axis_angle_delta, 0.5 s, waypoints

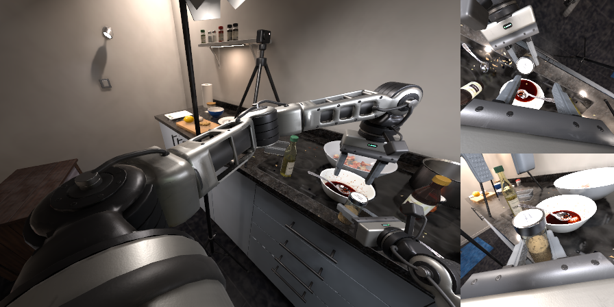R 572 119 79, 52 80 -31, 84 -55 0, 38. L 569 150 191, -1 -1 -100, -41 91 0, 64. Base. Head 55 32. Camera 91 73 474, 49 69 -53, 82 -57 0

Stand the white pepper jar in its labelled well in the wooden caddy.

right position: -6.8 -8.0 1.6; rotation: 0.05 -0.07 1.00 3.7; gripper: 3.3
left position: -0.1 -0.1 0.0; rotation: 0.01 0.01 1.00 62.5
base: 0.0 0.0 0.0
